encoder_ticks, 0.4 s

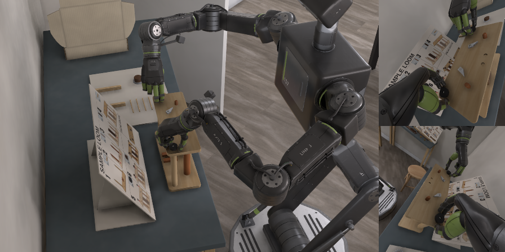R joints 63 56 -53 91 103 -80 -48, 482 -248 201, -1 1 -100, 20 98 0, 31, tips 14 24 124, 23 69 125, 6 70 125, -10 40 66, -22 39 59. L joints 74 28 -71 104 59 -72 33, 497 9 202, 0 0 -100, -76 64 0, 31, tips 15 -24 124, 23 -70 125, 6 -70 125, -10 -40 66, -22 -39 59. Torso joints 448. Base. Camera 779 1195 1410, -20 -71 -68, -96 28 0
2767,2685,1445,3087,3226,1143,1497,31,14,24,124,23,69,125,6,70,125,-10,40,66,-22,39,59,2890,2372,1235,3236,2717,1226,2421,31,15,-24,124,23,-70,125,6,-70,125,-10,-40,66,-22,-39,59,448,0,0,2048

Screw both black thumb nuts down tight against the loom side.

2794,2627,1442,2998,3266,1028,1321,22,15,27,124,23,63,125,6,64,125,-10,40,66,-21,39,59,2891,2346,1226,3265,2619,1140,2618,20,15,-27,124,23,-64,125,6,-62,126,-10,-40,66,-22,-39,59,448,0,0,2048
